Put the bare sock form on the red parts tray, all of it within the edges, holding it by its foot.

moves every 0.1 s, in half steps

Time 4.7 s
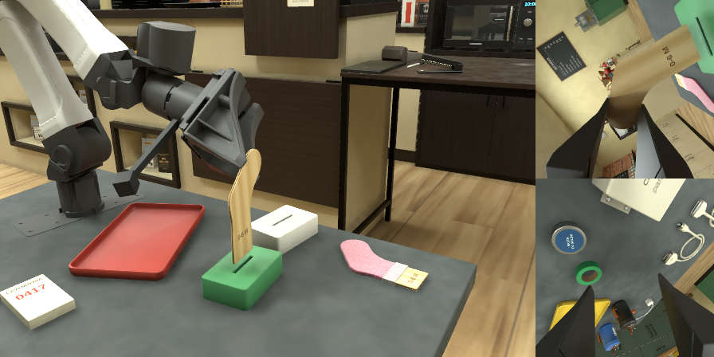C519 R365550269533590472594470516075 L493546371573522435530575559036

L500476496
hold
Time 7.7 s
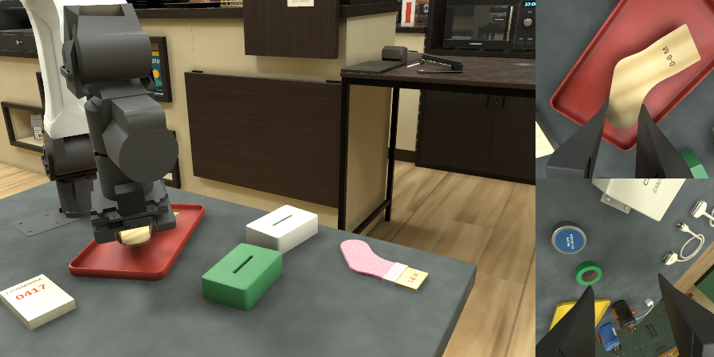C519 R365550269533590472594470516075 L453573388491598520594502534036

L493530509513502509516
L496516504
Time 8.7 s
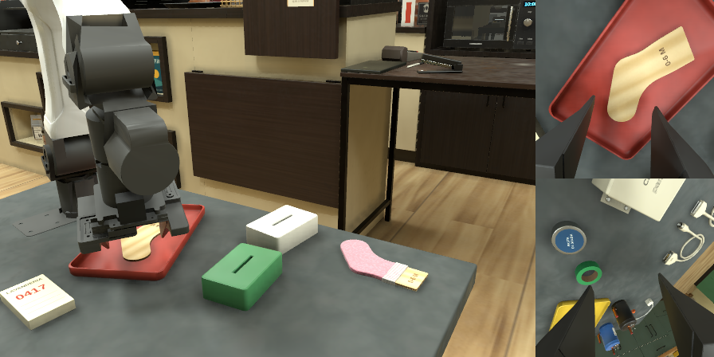C519 R365550269533590472594470516075 L452571389491597520594502533075

L507404489485502489500
L507394487483502488500
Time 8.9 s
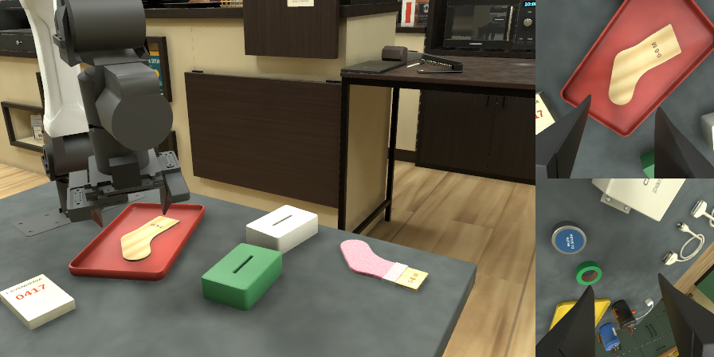C519 R365550269533590472594470516075 L453562387495599515594500533075

L503404492485502489500
L502434498
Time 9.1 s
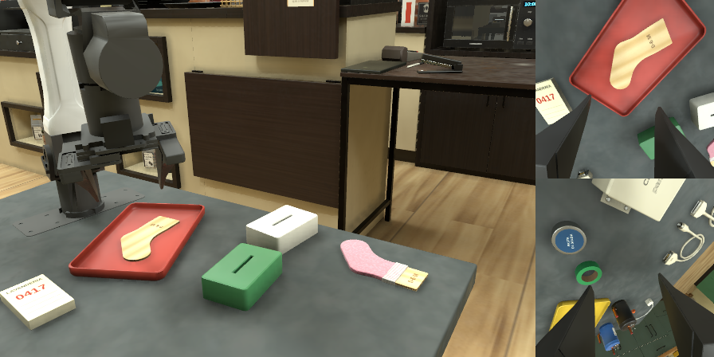C519 R365550269533590472594470516075 L453553387498599510595499533075

L500468500
hold
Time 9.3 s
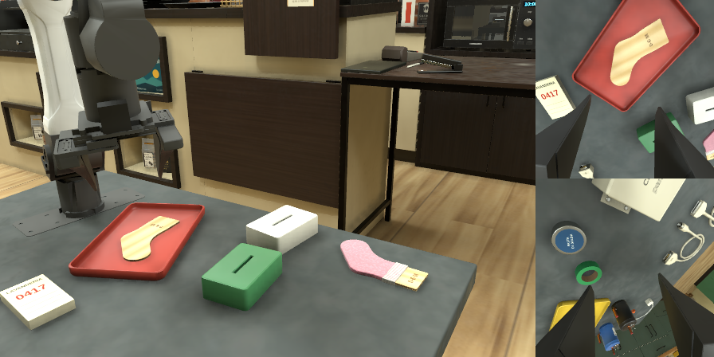C519 R365550269533590472594470516075 L453552387498599510595499532075

L500496500500500498500
hold
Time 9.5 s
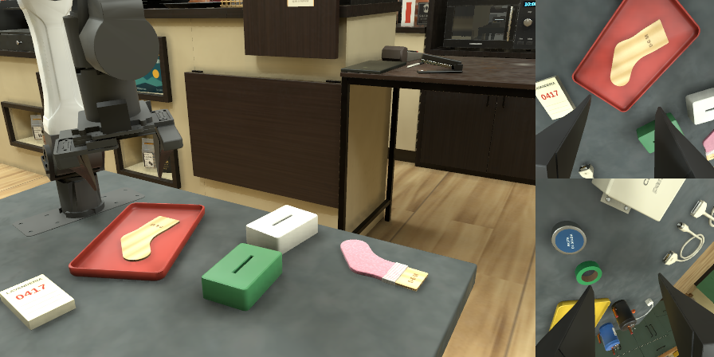C519 R365550269533590472594470516075 L453552387498599510595498533075

hold
hold
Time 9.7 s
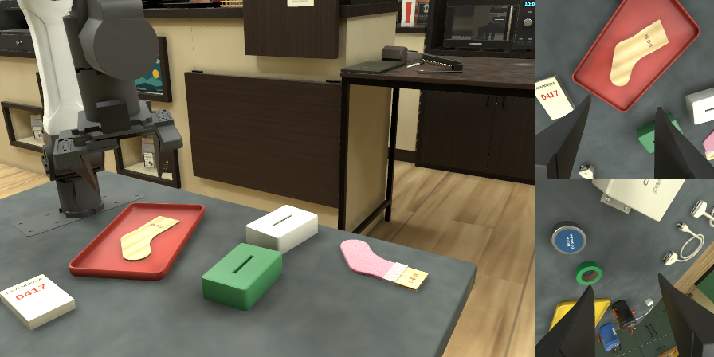C519 R365550269533590472594470516075 L453552387498599510595498533075

hold
hold
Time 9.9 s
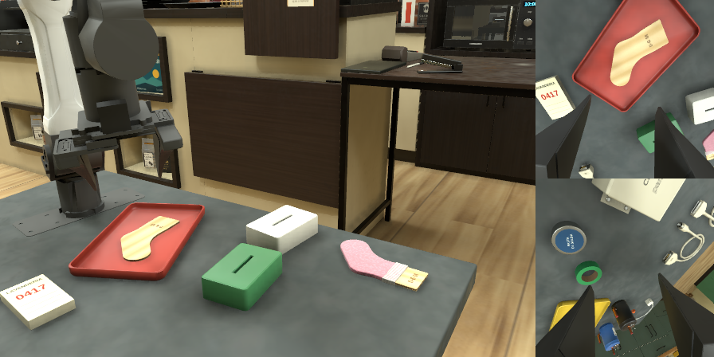C519 R365550269533590472594470516075 L453552387498599510595498533075

done
